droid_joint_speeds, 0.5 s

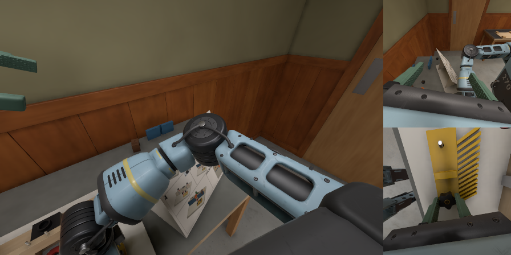R joints 99 -12 -111 91 -91 68 -10, 289 134 60, 0 1 -100, 92 40 0, 37. L joints 85 44 -26 112 -71 78 -17, 400 140 527, 25 -88 -40, -96 -17 -21, 110. Torso joints 510. Base. Camera 105 -30 593, 77 -28 -57, -34 -94 0

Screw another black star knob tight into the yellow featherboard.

[0.01, 0.00, -0.01, 0.00, 0.02, -0.01, 2.20, 0.69, 0.00, 0.00, 0.00, 0.00, 0.00, 0.00, 0.00, 0.00, 0.000, 0.000, 0.000, 0.000]
